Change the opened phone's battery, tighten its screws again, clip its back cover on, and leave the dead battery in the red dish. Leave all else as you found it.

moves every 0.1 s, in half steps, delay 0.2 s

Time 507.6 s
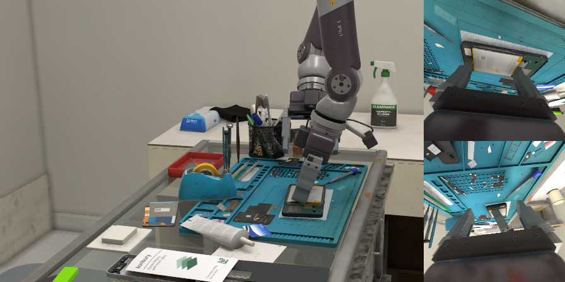C515 R549604611488580441598500480094e586495638 L540614576467594507479500402089e559490572

hold
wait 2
L502496498
L502492498
L502488500
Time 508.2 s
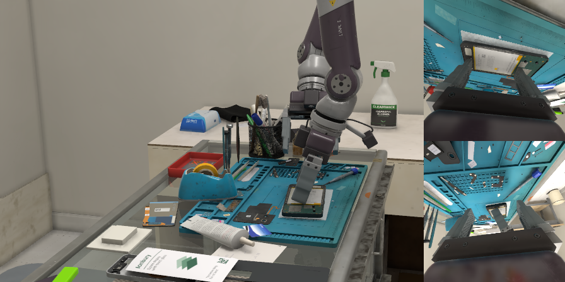C515 R549604611488580441598500480094e586495638 L540613576467594507479500402094e559490572

L500486500500500500460
L498488500500500500460
L496492500500500500460
L496496500500500500460
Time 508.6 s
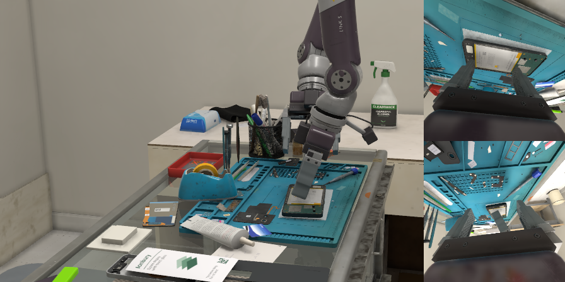C515 R549604611488580441598500480094e586495638 L539611576467594507479500402054e559488572

L498498500500500500460
L502502500500500500486
hold
hold
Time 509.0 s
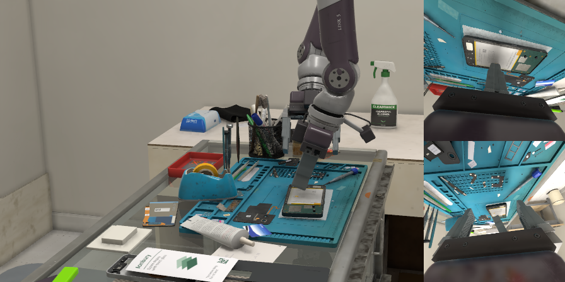C515 R549604611488580441598500480094e586495638 L539611577467594507479500402000e559488572

L502500498
hold
hold
hold
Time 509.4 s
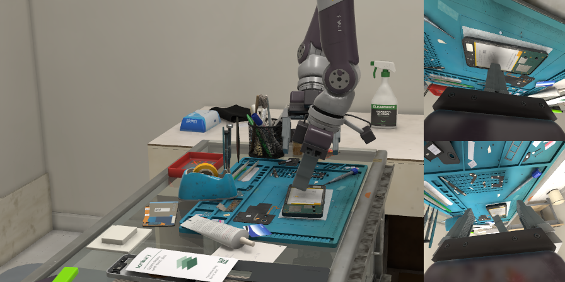C515 R549604611488580441598500480094e586495638 L539612577467594507479500402000e559488572

L502504498
L502508498
Re502502500 L500510498e489512505
L500508498e491510505
Le495506506
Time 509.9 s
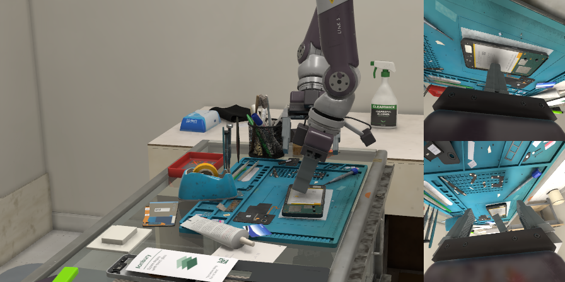C515 R549604611488580441598500480094e586496638 L539613576467594507479500402000e558490572

L502504500
L502502500
L502504498
hold
